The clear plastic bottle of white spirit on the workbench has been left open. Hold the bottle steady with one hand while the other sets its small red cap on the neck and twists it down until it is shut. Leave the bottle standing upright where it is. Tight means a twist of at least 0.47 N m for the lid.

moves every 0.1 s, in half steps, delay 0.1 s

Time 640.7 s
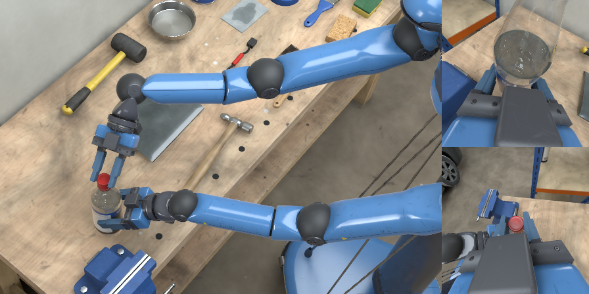C559 R460885458473559424406499533034e555850515 L460924461416551518520499598072e586881435

hold
hold
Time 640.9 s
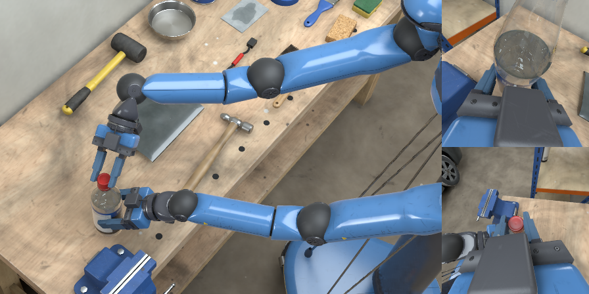C559 R460885458473559424406499533034e555849515 L460924462416551518520499598072e586881435

hold
R503498500500500500500
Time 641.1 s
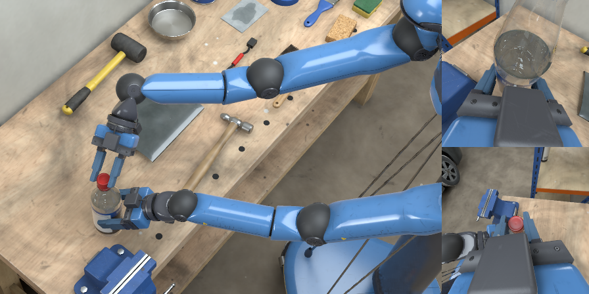C559 R460885458473559424406500533034e555850515 L460924462416551518520499598072e586881435

hold
R502500501501506498500
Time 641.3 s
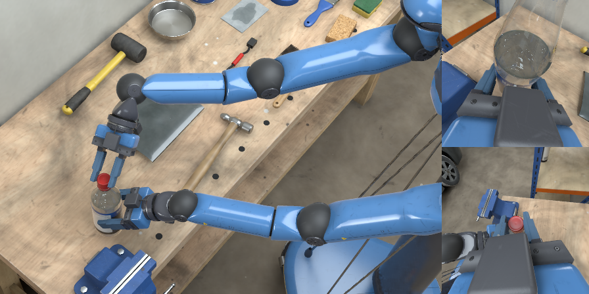C559 R460885458473559424406499533034e555850515 L460924461416550518520499598072e586881435

R502500501501518498500
R500502503501530498500
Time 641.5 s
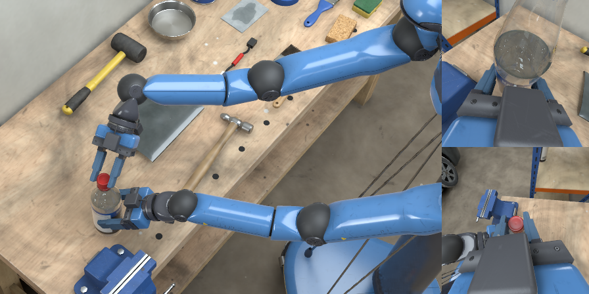C559 R460885458470560425407500537034e556852515 L459924462416551518521499598072e586881435

R499502502501542498500
R499502502501548498500
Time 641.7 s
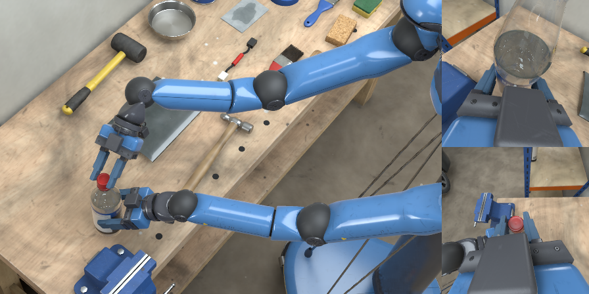C559 R460885459460560430413500549034e560860514 L459924462415550518521499598072e587881435

R500502503500550500500
R499502504498550499500
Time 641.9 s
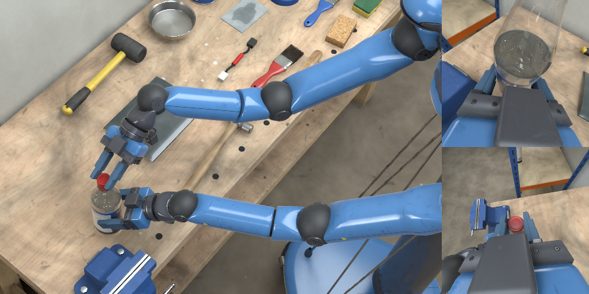C559 R459885459448560439424499565034e565868512 L460924462415550518521499598072e587881435

R499502504500548497500
R499502504501548498500
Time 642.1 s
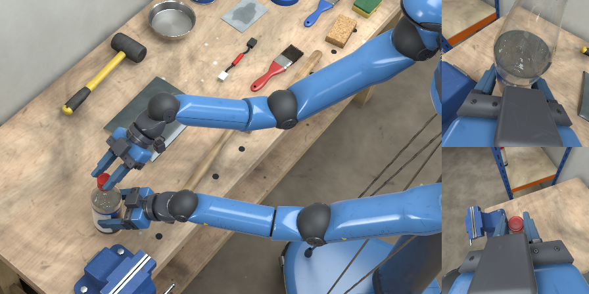C559 R459885459437559450437500578034e569873510 L460924462415550518521499598072e587882435

R500502503500550500500
R500502503498550499500
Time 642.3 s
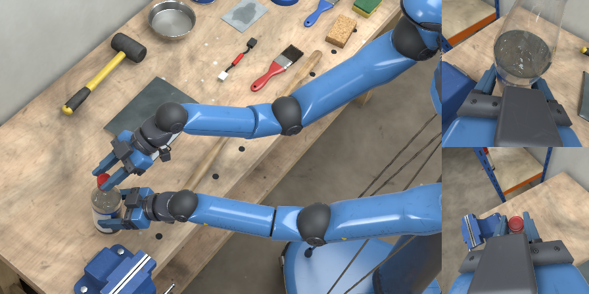C559 R459885460429559462453500588034e572876507 L460924462415550518521499598072e587882435

R501502506500550497500
R501502506498550499500
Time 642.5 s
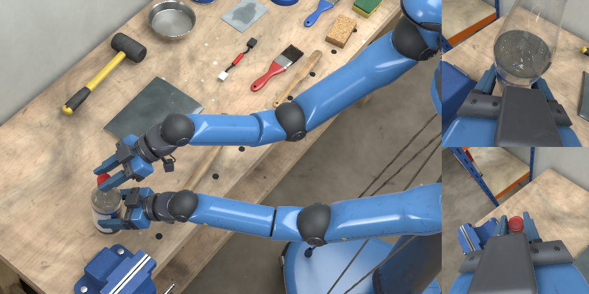C559 R459885460423559476470500596034e574877503 L460924462415550518520499598072e587882435

R502502504500550500500
R502502504500548500500 L500498500
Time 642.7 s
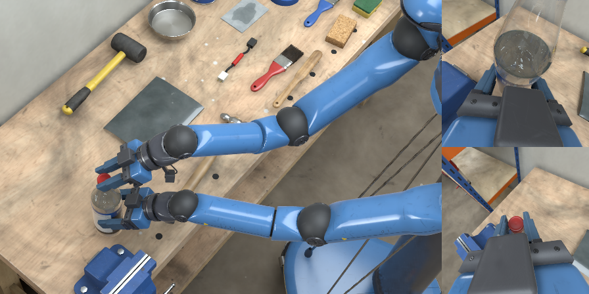C559 R459885461420559492489500599034e574876499 L460924462415550518521499598072e587882435

R502502504498548499500
R502502504498550499500
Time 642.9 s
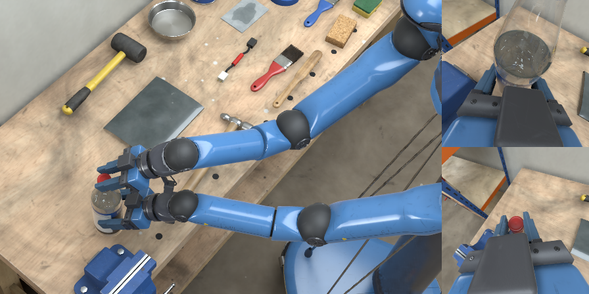C559 R459885461420559506508500600034e574873494 L460924461415550518520499598072e587882435

R502502504500550500500
R503502502500546500500
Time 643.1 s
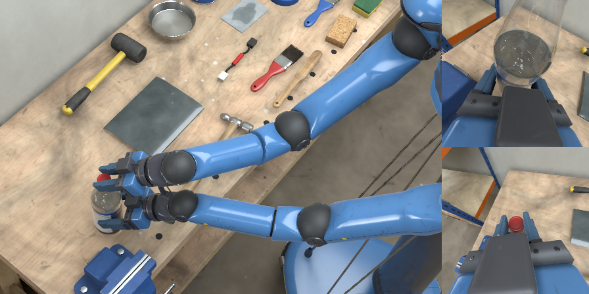C559 R459885462423559522527500596034e573867490 L460924461415550518520499598072e587882435

R503502502498536499500
R503502502497524500514
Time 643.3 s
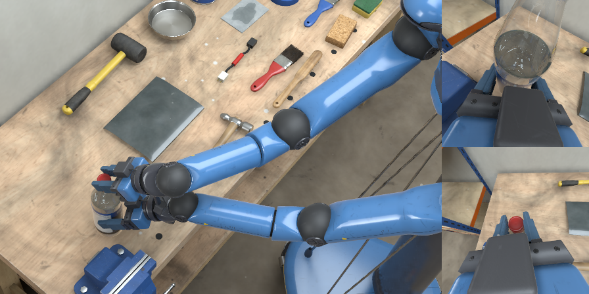C559 R459885462427559534542499591034e570858485 L460924461415550518520499598072e587882435

hold
hold
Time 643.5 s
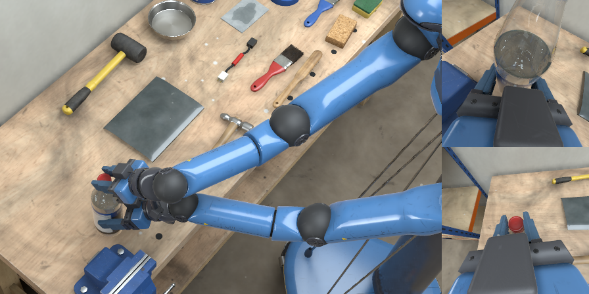C559 R459885462430559539549500587034e568851482 L460924461415550518521499598072e587882435

L499498502500500497492
R500496500500500500500 L500498500500500500500
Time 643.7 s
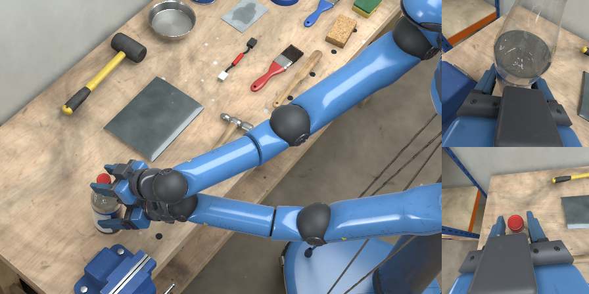C559 R459886462430560539549500587048e568850482 L460924461416551518520499598072e587881435

R500498500
R500498497500492500500
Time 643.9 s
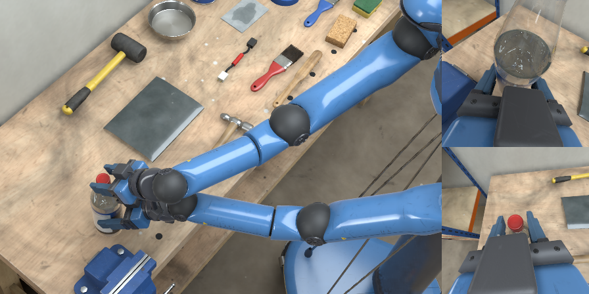C559 R459885462430560539549500587048e568850482 L460924461416551518520499598072e586881435

R500498497500476500500
R500502500500464500500
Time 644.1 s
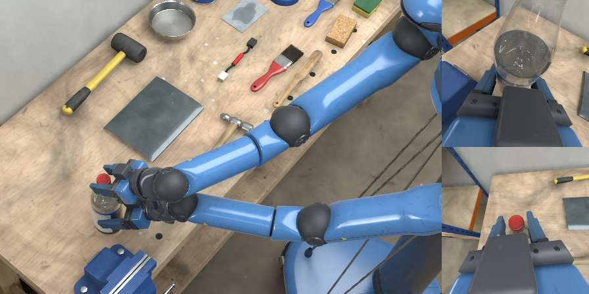C559 R459885462428560536545500590048e568852483 L460924461416550518520499598071e586881435

R498500499500450500500
R499498494500436500500
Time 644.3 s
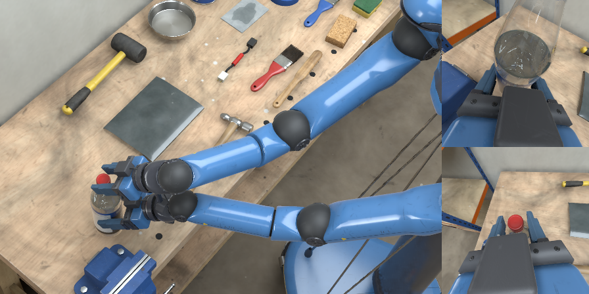C559 R459886462424560524530500596048e571862486 L460924461416551518520499598071e586881435

R500498493500428500500
R500498493499426502500
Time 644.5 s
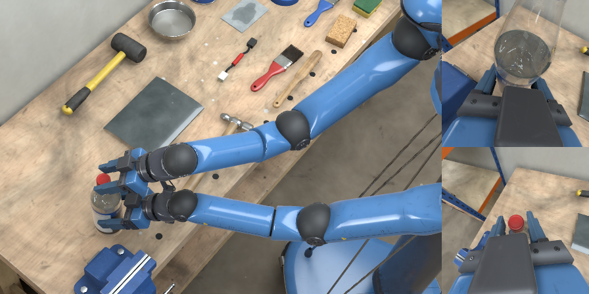C559 R459886461420560504504500600048e574871492 L460924461416551518520499598071e586881435

R502498494499426502500
R502500494500424500500
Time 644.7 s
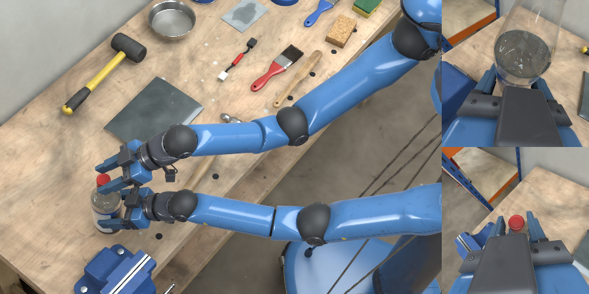C559 R459885460422560481476500597048e574876499 L460924461416551518520499598071e586881435

R503500492500424500500
R505498493498426499500
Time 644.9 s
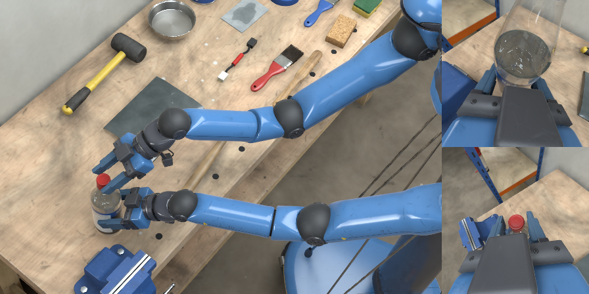C559 R459886460431560460450499586048e573877505 L460924461416551518520499598071e587881435

R505498496498436499500
R504496498498450499460
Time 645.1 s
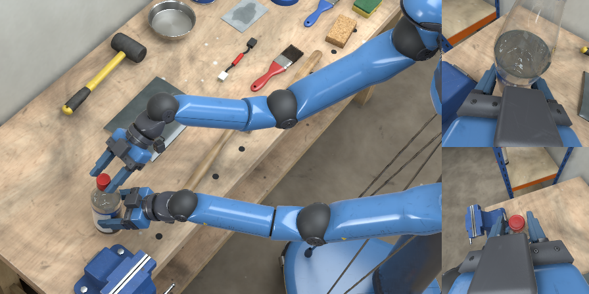C559 R459886459444560443429500570048e569873510 L460924461416551518520499598071e587881435

R504498498498470499460
R503498500500488500460
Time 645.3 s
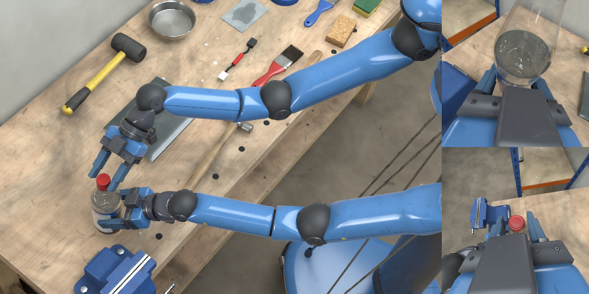C559 R460885459454560434418500557048e564868512 L460924461416551518520499598071e587881435

hold
R500498500500500500460
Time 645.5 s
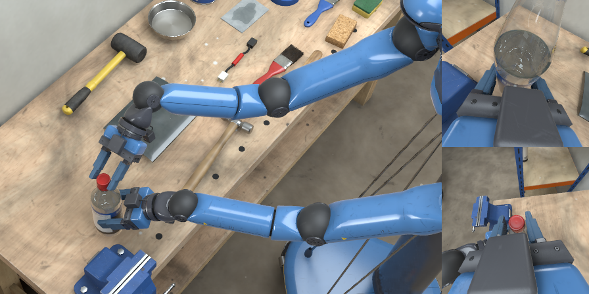C559 R460885459456560433417500555035e563866513 L460924461416550518520499598071e587881435

R500500500500500500490
R503500500500500500490
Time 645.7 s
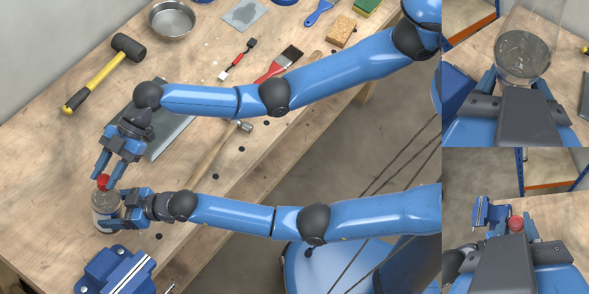C559 R460885459456560433417500555034e563866513 L460924461416551518520499598071e587881435

R503500500500500500490
hold
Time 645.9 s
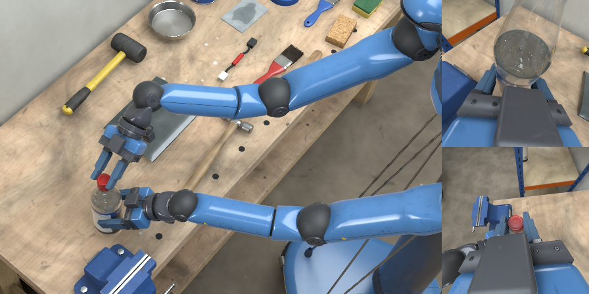C559 R460885459456560433417500555033e563866513 L460924461416550518520499598071e587881435

hold
hold
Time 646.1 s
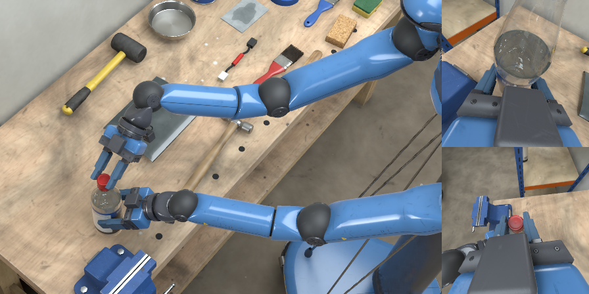C559 R460885459456560433417500555033e563866513 L460924461416550518520499598071e587881435

hold
R500500500500514500500
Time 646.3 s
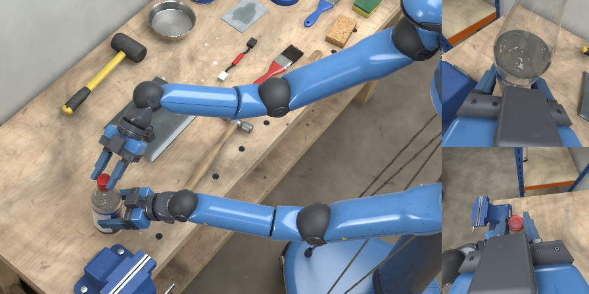C559 R460885459456560433417500555033e563866513 L460924461416550518520499598071e587881435

R499500502500530500500
R499500502500542500500
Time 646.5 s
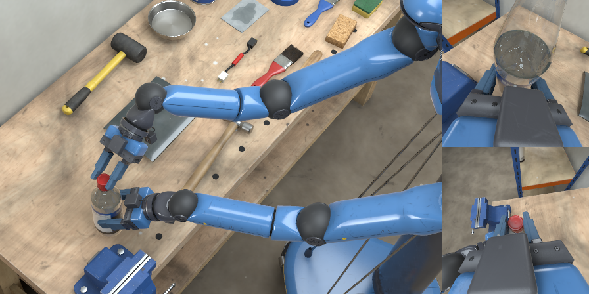C559 R460885459451560437421500561033e564867513 L460924461416550518520499598072e587881435

R498500503500550500500
R498500503500554500500
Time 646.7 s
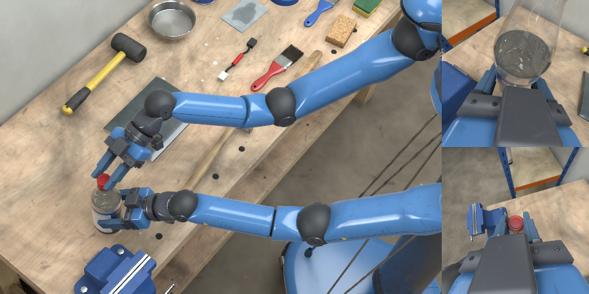C559 R459885459441560446433500574033e568872511 L460924461415550518520499598072e587882435

R498500503500554500500
R499500504500554500500
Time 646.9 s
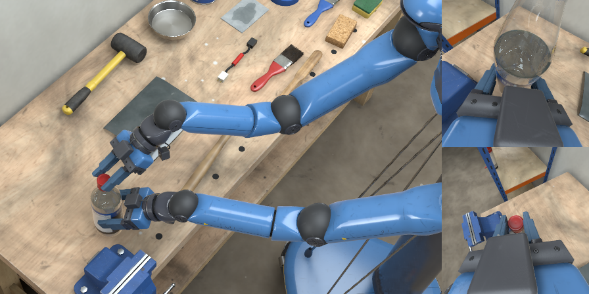C559 R459885460431560459449500586033e571876507 L460924461415550518520499598072e587882435

R498500506500554500500
R498500506500554500500
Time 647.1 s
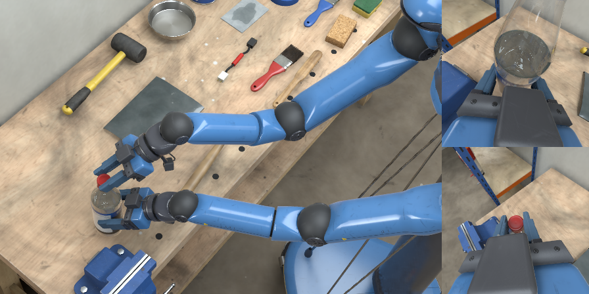C559 R459885460424560474468500595033e574877503 L460924461415550518520499598072e587882435

R501500506500554500500
R501500506500554500500
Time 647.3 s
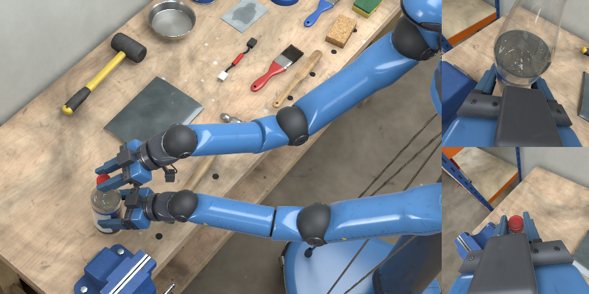C559 R459885461420560490488500599033e574876499 L460924461415550518520499598072e587882435

R501500506500554500500
R501500506500554500500
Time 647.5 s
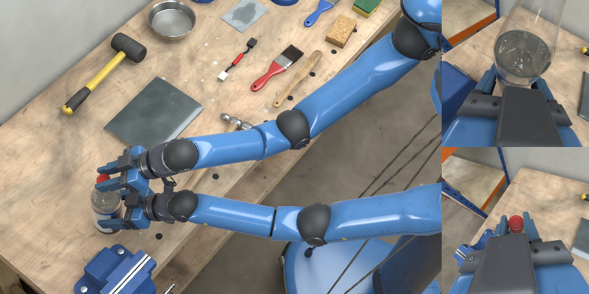C559 R459885461420560507509500600033e574873494 L460924461415550518520499598072e587882435

R504500505500552500500
R504500505500544500500
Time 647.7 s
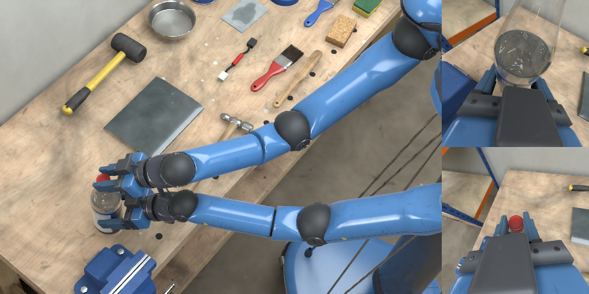C559 R459885462423560524529500596033e572866489 L460924461415550518520499598072e587881435

R502500504500534500515
R503500502500520500500
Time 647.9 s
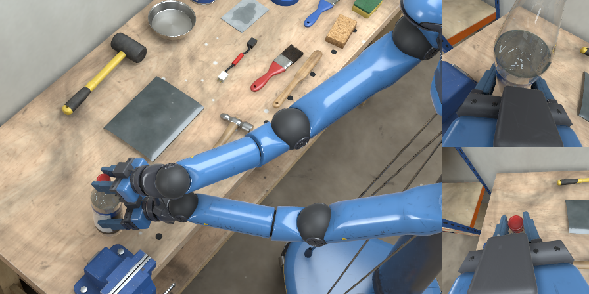C559 R459886462428560535544500590033e570857485 L460924461415550518520499598071e587882435

hold
hold
